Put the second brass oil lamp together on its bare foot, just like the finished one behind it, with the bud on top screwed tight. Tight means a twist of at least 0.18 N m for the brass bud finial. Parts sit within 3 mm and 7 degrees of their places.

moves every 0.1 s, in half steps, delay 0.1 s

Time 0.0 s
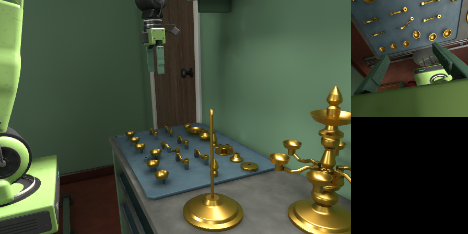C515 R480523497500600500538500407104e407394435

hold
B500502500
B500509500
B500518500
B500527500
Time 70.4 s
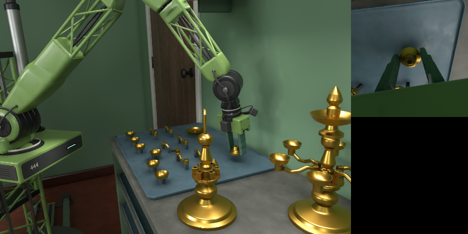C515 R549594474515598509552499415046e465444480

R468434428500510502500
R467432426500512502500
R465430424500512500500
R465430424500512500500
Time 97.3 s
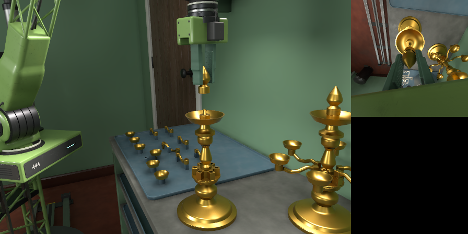C515 R514525401500600499574501567028e421417454

R500508500
R500520500
R500532500
R498536500
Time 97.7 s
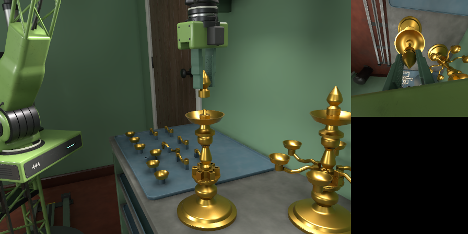C515 R514528401500600499574501567028e422418453

R500534500
R500528500
R500522500
R500514500
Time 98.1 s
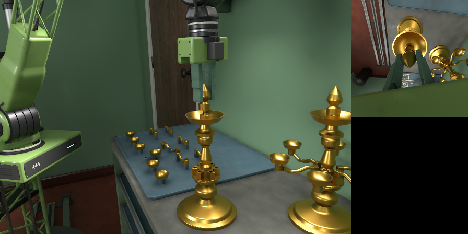C515 R514535401500600499574501567028e424419452

R500506500
R499502502
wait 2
R499502502500534502500
R499502502502568501500
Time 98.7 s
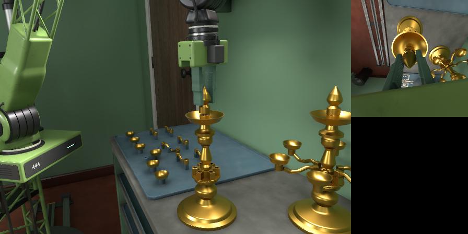C515 R514536400500600499574501567028e425420452

R499502502502580500500
R499502502500582500500
R499502502500582500500
R500502502500580500500
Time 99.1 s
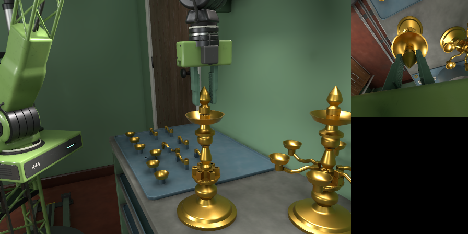C515 R514536400499600500598501518028e425420452

R500502502500580500500
R500502502500582500500
R500502502500582500500
R500502502500582500500
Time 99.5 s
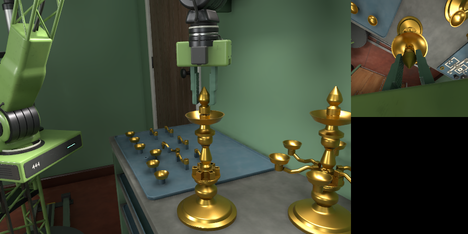C515 R514536400499600500591501458028e425420451

R500502502500582500500
R500502502500582500500
R500502502500580500500
R500502502500580500500
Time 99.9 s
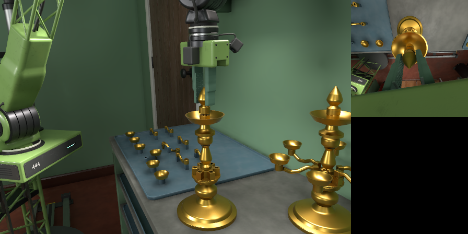C515 R514536401499600501550501414028e425420451

R500502502500582500500
R500502502500582500500
R500502500500582500500
R500502500500582500500
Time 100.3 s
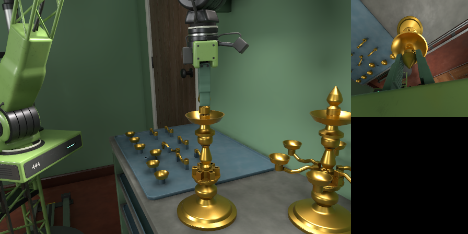C515 R514536401500600501492501400028e425420451

R500502500500582500500
R500502500500580500500
R500502500500580500500
R500502500500582500500
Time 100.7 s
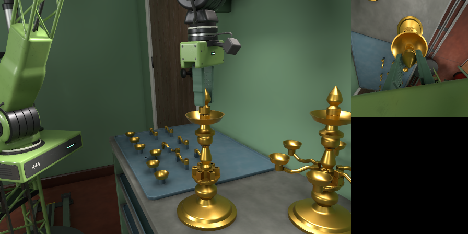C515 R514536401500600501436501423028e425420451

R500502500500582500500
R500502500500582500500
R500502500500580500500
R500502500500580500500
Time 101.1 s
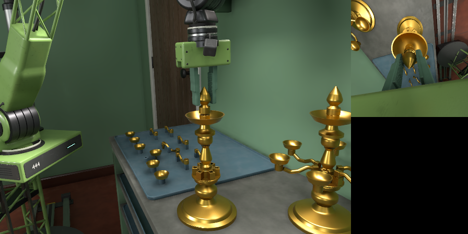C515 R514536401501600500404501474028e425420452

R500502500500582500500
R500502500500580500500
R498502500500580500500
R498502500500580500500
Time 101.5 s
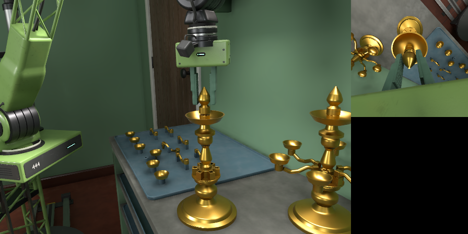C515 R514537401501600500406501534028e425420452

R498502500500580500500
R498502500500580500500
R498502500500580502500
R498502500500580502500
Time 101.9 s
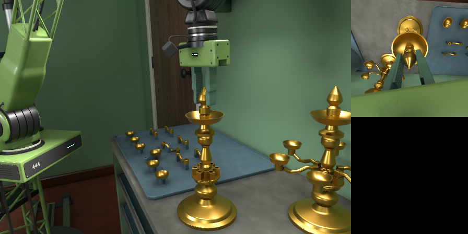C515 R514537401501600499442501582028e425420452

R498502500500580500500
R498502500500580500500
R498502500500580500500
R498502500500570500500
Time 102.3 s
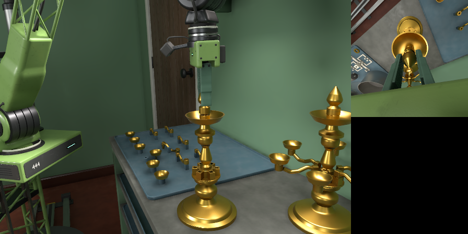C515 R514537401500600499500501600028e425420452

R498502500500540500500
hold
hold
R498502500500500502510
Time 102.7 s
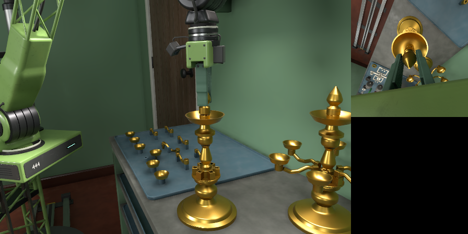C515 R514537400500600499532501595028e425420452

R499502502500500502509
hold
hold
R500500498500498500500
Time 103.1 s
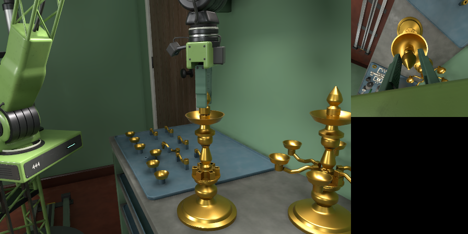C515 R514537401499600499532501595037e425420452

R500500498500476500500
R500500500500444500500
R500500500500424500500
R500500500500420500500
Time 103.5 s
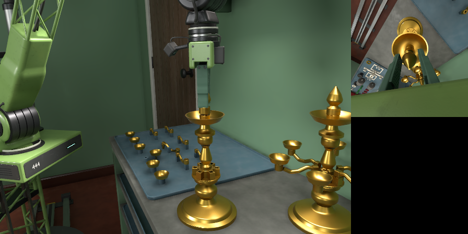C515 R514537401499600499512501599037e425420452

R500500500502420500500
R502500500502420500500
R502500500500422500500
R500500502500422500500
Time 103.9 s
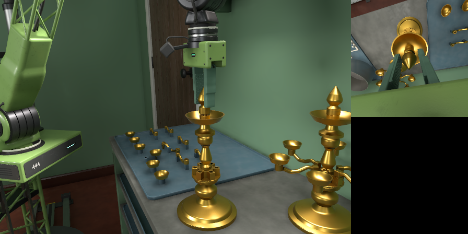C515 R514537401500600500453500588037e425420452

R500500500500420500500
R500500498500420500500
R500500500500420500500
R500500502500420500500
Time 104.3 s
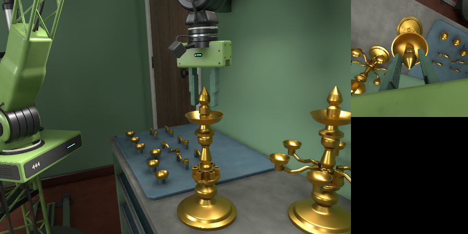C515 R514537401500600499411501546037e425420452

R500500502502422500500
R500500500502422500500
R500500498500420500500
R500502500500420500500
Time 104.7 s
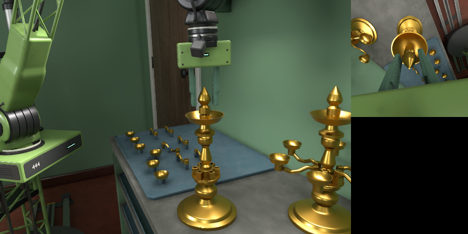C515 R514537401501600501401501487037e425420451

R500500502500420500500
R500500500500422500500
R500500500500422500500
R500500500500420500500
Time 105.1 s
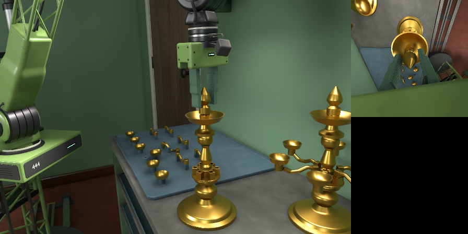C515 R514537401500600501426501433037e425420451

R500500500500420500500
R500500500500420500500
R500500500500420500500
R498500500500422500500
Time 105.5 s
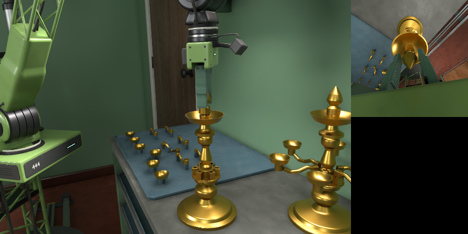C515 R514537401500600501478501403037e425420451

R498500500500422500500
R500500500500420500500
R500500500500420500500
R500500500500422500500
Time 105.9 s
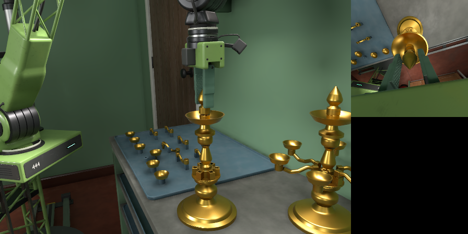C515 R514537401500600501537501407037e425420451

R500500500500420500500
R500500500500418500500
R500500500500418500500
R500500500500420500500
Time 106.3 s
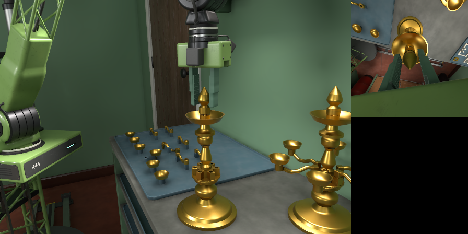C515 R514537401499600500584501445037e425420451

R500500500500420500500
R500500500500420500500
R500500500500420500500
R500500500500420500500
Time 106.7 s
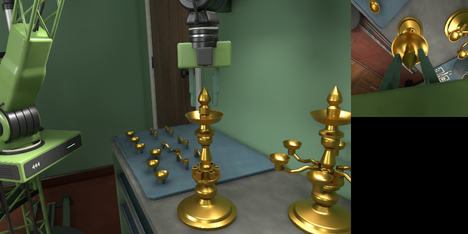C515 R514537401499600500600501504037e425420452

R500500500500422500500
R500500500500422500500
R500500498500422500500
R500500498500448500500
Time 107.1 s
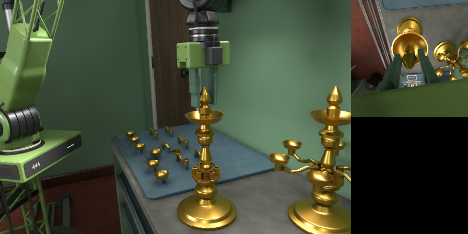C515 R514537401499600499580501560037e425420452

R500500500500480500500
hold
hold
R500500500500500500479
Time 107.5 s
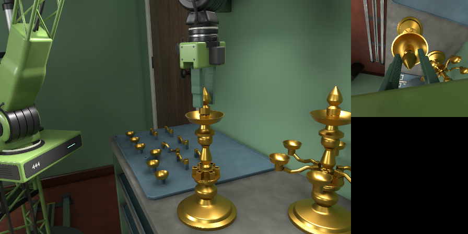C515 R514537401499600499564501577037e425420452

hold
hold
hold
R500500500500504500500
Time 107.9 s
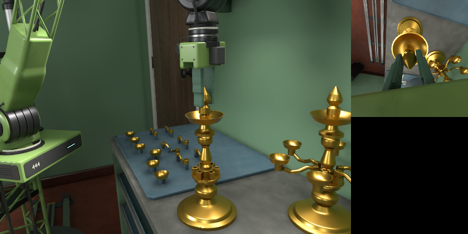C515 R514537401499600499563501577029e425420452

R500500500500528500500
R500500500500560500500
R500500500500576500500
R500500500500578500500
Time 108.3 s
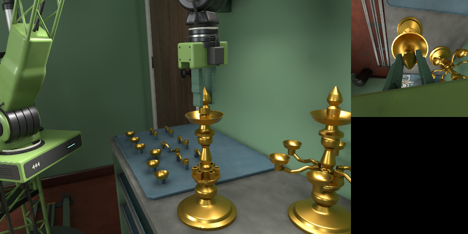C515 R514537401499600500579501561028e425420452

R500500500500580500500
R500500500500580500500
R500500500500580500500
R500500500500580500500
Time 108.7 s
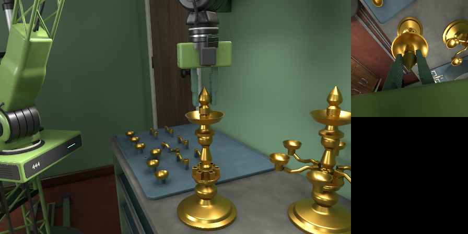C515 R514537401499600500600501505028e426420451

R500500500500580500500
R500500500500582500500
R498500500500582500500
R498500500500580500500
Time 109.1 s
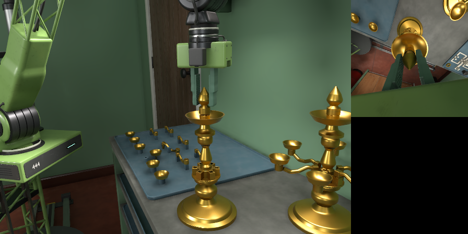C515 R514537401499600501584501446028e426420451

R498500500500580500500
R498500500500580500500
R498500500500580500500
R498500500500580500500
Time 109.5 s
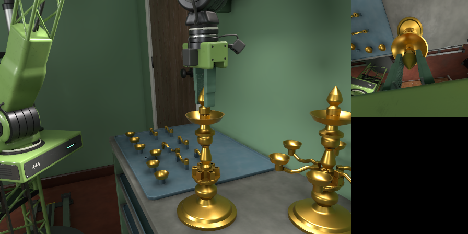C515 R514537401500600501538501408028e425420451

R498500500500580500500
R498500500500578500500
R498500500500578502500
R498500500500580502500
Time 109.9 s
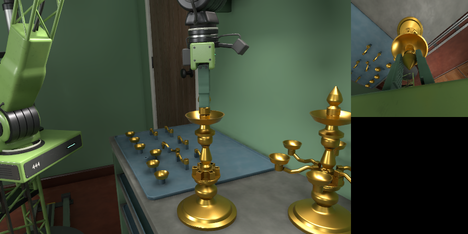C515 R514537401501600501479501402028e425420451

R498500500500580500500
R499500502500580500500
R499500502500580500500
R499500502500580500500
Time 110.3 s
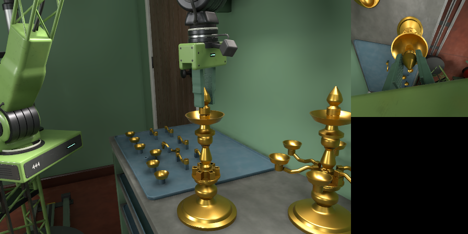C515 R514537400501600501427501432028e425420451

R499500502500578500500
R499500502500578500500
R499500502500580500500
R500500502500580500500
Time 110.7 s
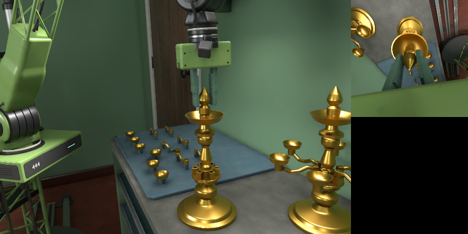C515 R514537400501600500401501486028e425420451

R500500502500580500500
R500500502500580500500
R500500502500578500500
R500500502500578500500
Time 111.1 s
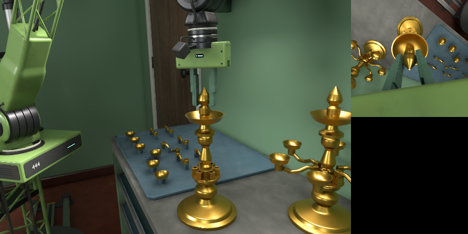C515 R514537400501600500411501545028e425420452

R500500502500580500500
R500500502500580500500
R500500502500580500500
R500500502500580500500
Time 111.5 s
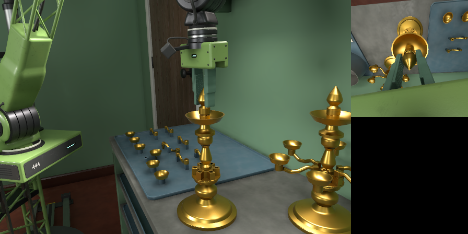C515 R514537400500600499452501588028e425420452

R500500502500580500500
R500500502500578500500
R500500500500574500500
R500500500500550500500
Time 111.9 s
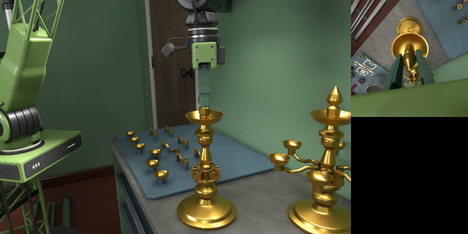C515 R514537401500600499511501599028e425420452

hold
hold
hold
R500500500500500500510
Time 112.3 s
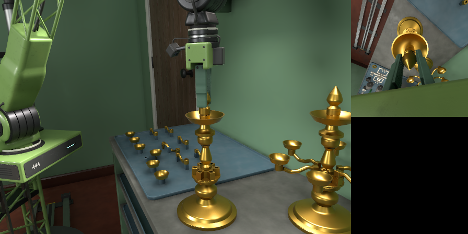C515 R514537401500600499533501595028e425420452

R500500500500500500509
hold
hold
R500500500500484500500
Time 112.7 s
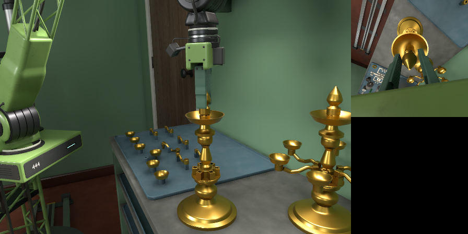C515 R514537401500600499533501595037e425420452

R502500500500452500500
R502500500500430500500
R500500500500422500500
R500498500500420500500
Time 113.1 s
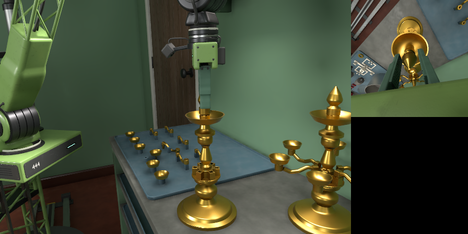C515 R514537401500600499495501600037e425420452

R500498500500420500500
R500500500500420500500
R500500500500422500500
R500500502500422500500
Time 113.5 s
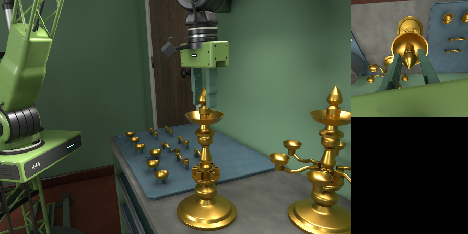C515 R514537400501600499438501579037e425420452

R500502502500420500500
R500500500500420500500
R500500500500420500500
R500500500500420500500
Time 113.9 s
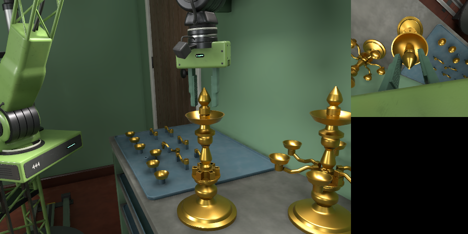C515 R514537401501600499404501529037e425420452

R500500500500422502500
R500500500500422502500
R500500500500420500500
R500500500502420500500
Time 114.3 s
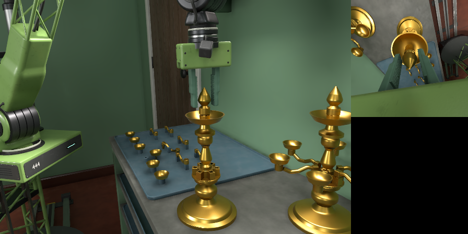C515 R514537401501600500405500470037e425420451

R500500500500420500500
R500500500500420500500
R499498502500422500500
R500502500500422500500
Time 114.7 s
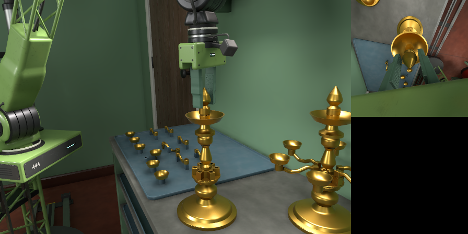C515 R514537401500600501439501421037e425420451

R500500500500420500500
R500500500500420500500
R500500500500420500500
R500500500500420500500
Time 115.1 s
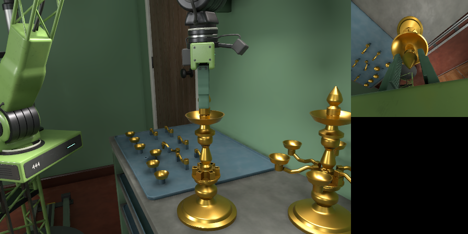C515 R514537401500600501495501400037e425420451

R500500500500422500500
R500500500500422500500
R500500500500420500500
R500500500500420500500
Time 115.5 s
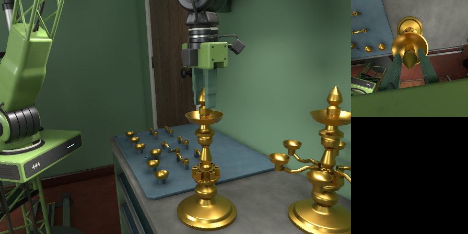C515 R514537401500600501553501415037e425420451

R500500500500420500500
R500500500500418500500
R500500500500418500500
R500500500500420500500
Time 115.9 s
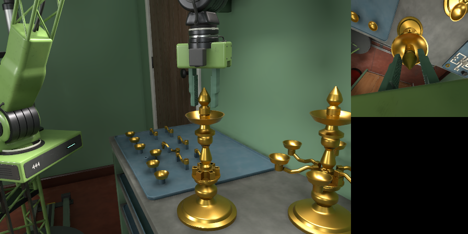C515 R514537401499600500592501462037e426420451

R500500500500420500500
R500500500500420500500
R500500500500422500500
R500500498500422500500
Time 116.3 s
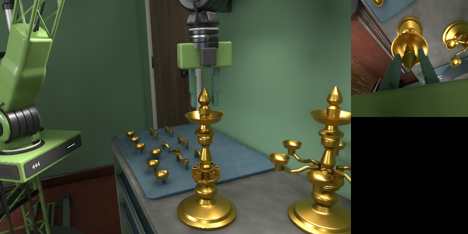C515 R514537401499600500598501522037e426420451

R500498498500420500500
R500500500500420500500
R500500500500438500500
R500500500500472500500
